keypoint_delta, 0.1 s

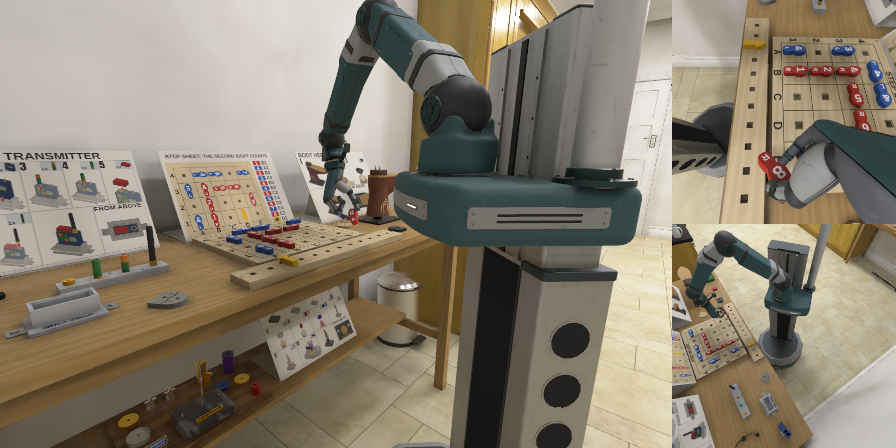R 48 179 1006, 69 71 -13, -72 65 -24, 12, tips 15 28 124, 15 66 125, 6 45 63. Base. Camera 250, 0 21 98, 100 -1 0

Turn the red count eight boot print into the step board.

R498497509487511485504495497t501508498i501492498m500500501 B500500500
